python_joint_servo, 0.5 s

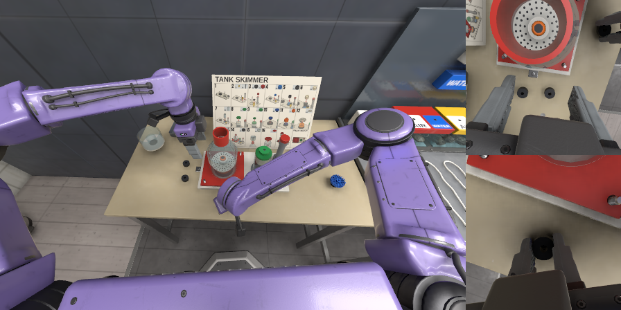R joints 98 21 65 129 -95 -79 113, 341 7 796, 28 13 -95, 42 -91 0, 25. L joints 120 36 67 104 -37 -89 -11, 474 89 960, -1 -13 -99, -99 12 0, 68. Torso joints 680. Base. Head -3 54. Camera 123 -3 1386, 59 -3 -81, -5 -100 0
right.servo_j([1.715, 0.359, 1.137, 2.244, -1.650, -1.385, 1.971])
right.gripper.move(0.025)
left.servo_j([2.092, 0.625, 1.171, 1.810, -0.649, -1.545, -0.185])
left.gripper.move(0.068)
torso.move(0.680)
base.move(0.000, 0.000, 0.000)
head.move(-0.051, 0.943)

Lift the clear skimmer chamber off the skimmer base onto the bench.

right.servo_j([1.714, 0.358, 1.136, 2.242, -1.651, -1.384, 1.971])
right.gripper.move(0.000)
left.servo_j([2.302, 0.259, 1.091, 1.526, -0.339, -1.675, 0.379])
head.move(-0.050, 0.943)
